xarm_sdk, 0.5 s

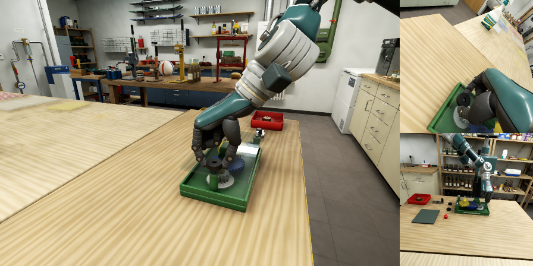R 491 -3 89, -1 1 -100, 99 15 -1, 13, tips 14 28 124, 16 67 125, 6 45 63, -10 43 56, -22 42 51. Base. Camera 383 331 290, 35 -86 -37, -93 -38 -1
arm.set_servo_cartesian([490.7, -3.2, 89.0, -179.6, -0.5, 98.4])
arm.set_gripper_position(114)
arm.move_thumb(14.1, 28.1, 124.1)
arm.move_index(15.6, 66.7, 125.1)
arm.move_middle(6.4, 45.2, 62.6)
arm.move_ring(-10.0, 43.0, 56.1)
arm.move_little(-22.0, 42.1, 50.8)
base.move(0.0, 0.0, 0.0)

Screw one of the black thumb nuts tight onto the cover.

arm.set_servo_cartesian([490.9, -1.6, 88.4, -179.6, 0.0, 31.7])
arm.set_gripper_position(0)
arm.move_thumb(19.4, 48.1, 118.1)
arm.move_index(17.4, 48.7, 119.8)
arm.move_middle(6.4, 44.4, 63.1)
arm.move_ring(-10.2, 42.8, 56.0)
arm.move_little(-21.5, 41.7, 51.0)
